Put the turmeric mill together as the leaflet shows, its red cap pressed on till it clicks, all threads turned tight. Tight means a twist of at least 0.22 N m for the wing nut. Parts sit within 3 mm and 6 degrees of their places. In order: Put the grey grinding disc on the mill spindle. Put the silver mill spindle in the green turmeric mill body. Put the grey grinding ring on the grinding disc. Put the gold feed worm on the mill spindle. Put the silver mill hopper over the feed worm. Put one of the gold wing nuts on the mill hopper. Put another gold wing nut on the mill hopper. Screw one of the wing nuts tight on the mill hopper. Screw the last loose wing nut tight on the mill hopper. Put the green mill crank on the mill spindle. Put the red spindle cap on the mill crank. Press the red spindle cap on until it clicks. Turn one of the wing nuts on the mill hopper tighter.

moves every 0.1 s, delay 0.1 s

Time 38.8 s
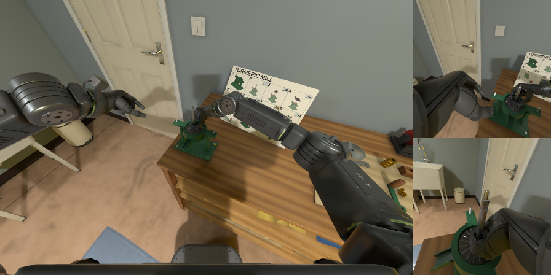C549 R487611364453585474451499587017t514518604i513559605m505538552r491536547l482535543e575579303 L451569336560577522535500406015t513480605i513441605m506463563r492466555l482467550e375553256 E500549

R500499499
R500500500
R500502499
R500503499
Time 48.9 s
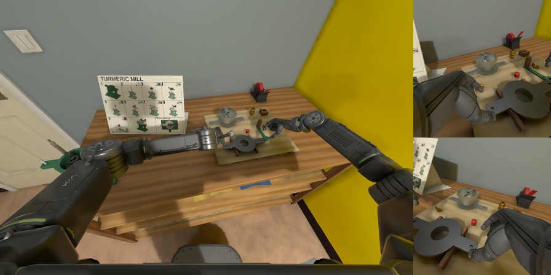C549 R573628368448585489479500598030t513510604i512569605m505536562r491534555l482532550e611581276 L520628357552585511521500402030t513490605i513432605m506463563r492466556l482467550e431585301 E500549

R494508497499500500500 L505508500
R489517496 L510517501
R486522495 L513522501
R487521495 L513521501
R488518495 L511518501
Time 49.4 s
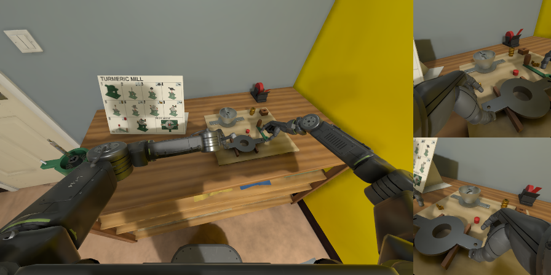C549 R570633368448585488479500598030t513510604i512569605m505536562r491534555l482532550e610583277 L523633358552585511521500402030t513490605i513432605m506463563r492466556l482467550e435587301 E500549

R489515496t500503500i500497500 L509516501t500497500i500503500e516505500
R492511497t500506500i500495500 L506512500t500494500i500505500
R495507498 L503507500i500505500
R497503498t500505500i500495500 Lt500495500i500505500
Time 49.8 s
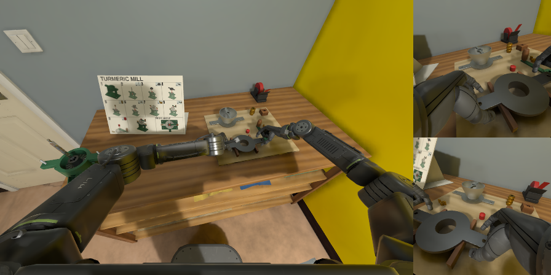C549 R567639367448585488479500598027t513512604i512566605m505536562r491534555l482532550e608585277 L527639358552585511521500402027t513488605i513434605m506463563r492466556l482467550e440590300 E500549

Rt500504500i500495500e496499506 Lt500496500i500505500
Rt500504500i500494500 Lt500496500i500505500
Rt500504500i500494500 Lt500496500i500505500
Rt500504500i500494500 Lt499496500i500505500
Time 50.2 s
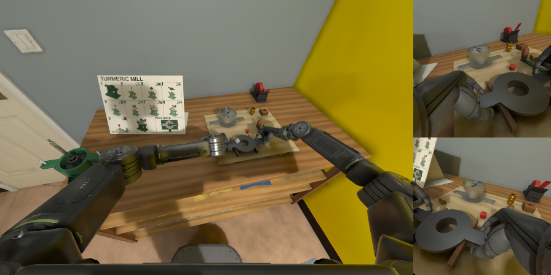C549 R566640367448585488479500598018t513518605i512560605m505536562r491534555l482532550e608585277 L527640359552585511521500402018t513482605i513440605m506463563r492466556l482467550e440590300 E500549

Rt500504500i501494500 Lt499495500i500505500
Rt500507499i501492498 Lt500499500i500502500
Rt502523492i504476491m500500498r500500498l501501499 Lt502483495i503517494m500500498r500500499l500500499
Rt504537482i507464480m500500497l501501498 Lt504468487i506531485m500500497r500500497l500500498
Rt505541479i508462477r500500498 L500500498t505459478i508539476
